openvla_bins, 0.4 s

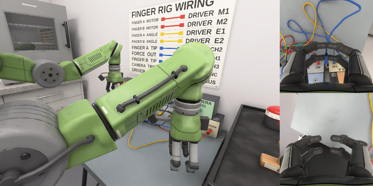R 105 181 373, -1 95 32, 14 -32 94, 20, tips 18 -18 130, 18 18 131, -18 18 131, -18 -18 131. L -132 26 765, -2 95 32, -68 -24 69, 0, tips 18 7 130, 18 -5 130, -18 -11 129, -18 11 129. Base. Camera 370, 1 -95 -32

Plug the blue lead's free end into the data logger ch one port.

128 128 128 128 128 128 41 128 128 128 128 128 128 128 128 128 128 128 128 180 128 133 128 112 122 0 128 128 128 128 128 128 128 128 128 128 128 128 128 128 128
